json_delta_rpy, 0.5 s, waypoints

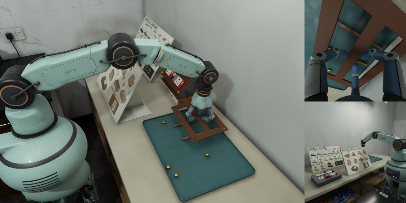R -102 -685 69, 0 -1 -100, 4 -100 1, 31, tips 0 -26 133, 19 12 132, -19 12 132. Base. Camera -742 -237 792, 73 -25 -64, -32 -95 0

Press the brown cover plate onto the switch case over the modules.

{"arm": {"position": {"x": -4.5, "y": 9.0, "z": 54.8}, "rotation": {"roll": 0.6, "pitch": 0.3, "yaw": 0.5}, "grip": 0.11, "thumb": {"thumb_x": 0.0, "thumb_y": 4.9, "thumb_z": -2.0}, "index": {"index_x": -1.8, "index_y": -3.5, "index_z": -1.5}, "middle": {"middle_x": 2.5, "middle_y": -3.0, "middle_z": -1.7}}, "base": {"forward": 0.3, "left": 0.1, "turn_left": 0.0}}
